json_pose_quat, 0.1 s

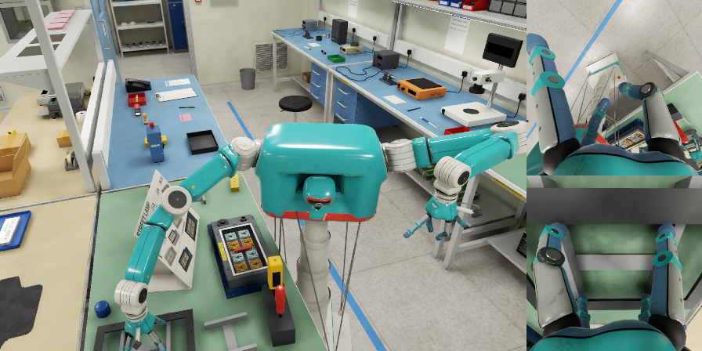R 553 -517 33, 0 -1 -100, -44 -90 1, 126, tips 0 -78 119, 77 0 122, 0 77 122, -77 0 122. L 302 340 311, -1 0 -100, 94 34 -1, 22, tips 0 18 123, 95 0 110, 0 -18 124, -96 0 108. Base. Camera 1231 -52 1071, -84 -11 -53, -11 99 -3
{"right": {"position": [0.553, -0.517, 0.033], "rotation": [0.006, 0.974, -0.228, 0.001], "gripper": 0.126, "thumb": [0.000, -0.078, 0.119], "index": [0.077, 0.000, 0.122], "middle": [0.000, 0.077, 0.122], "ring": [-0.077, 0.000, 0.122]}, "left": {"position": [0.302, 0.340, 0.311], "rotation": [0.005, -0.574, -0.819, 0.004], "gripper": 0.022, "thumb": [0.000, 0.018, 0.123], "index": [0.095, 0.000, 0.110], "middle": [0.000, -0.018, 0.124], "ring": [-0.096, 0.000, 0.108]}, "base": [0.000, 0.000, 0.000]}

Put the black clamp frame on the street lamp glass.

{"right": {"position": [0.554, -0.517, 0.043], "rotation": [0.007, 0.974, -0.228, 0.001], "thumb": [0.000, -0.091, 0.112], "index": [0.096, 0.000, 0.101], "middle": [0.000, 0.096, 0.101], "ring": [-0.096, 0.000, 0.101]}, "left": {"thumb": [0.000, 0.017, 0.123], "index": [0.097, 0.000, 0.108], "ring": [-0.096, 0.000, 0.109]}, "base": [0.000, 0.000, -0.001]}
